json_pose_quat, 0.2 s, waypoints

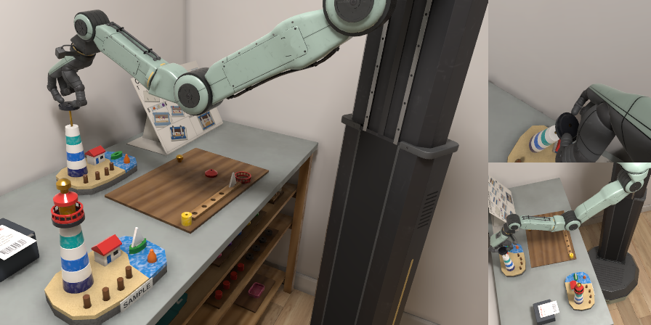R 489 -659 250, -3 3 -100, 42 -90 -4, 27, tips 22 25 129, 22 89 130, 8 54 76, -14 51 67. Base. Camera 692 549 634, -51 -74 -43, -84 54 6
{"arm": {"position": [0.489, -0.659, 0.250], "rotation": [0.019, -0.976, -0.218, 0.010], "gripper": 0.027, "thumb": [0.022, 0.025, 0.129], "index": [0.022, 0.089, 0.130], "middle": [0.008, 0.054, 0.076], "ring": [-0.014, 0.051, 0.067]}, "base": [0.000, 0.000, 0.000]}

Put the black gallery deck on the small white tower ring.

{"arm": {"position": [0.489, -0.659, 0.226], "gripper": 0.012, "thumb": [0.022, 0.030, 0.127], "index": [0.023, 0.082, 0.128]}}
